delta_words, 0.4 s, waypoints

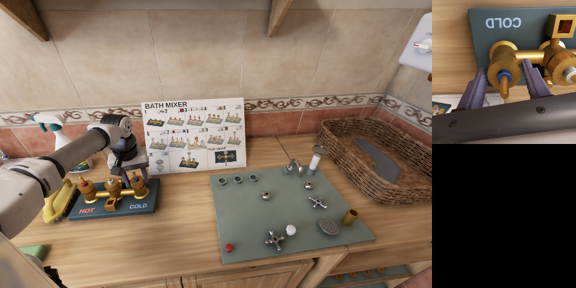R -274 500 445, 0 100 0, -95 0 -31, 49. Base. Head 28 37. Camera 1473, 0 61 80, 100 0 0

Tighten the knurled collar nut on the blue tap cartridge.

R up 1 ccw 53 B500500500
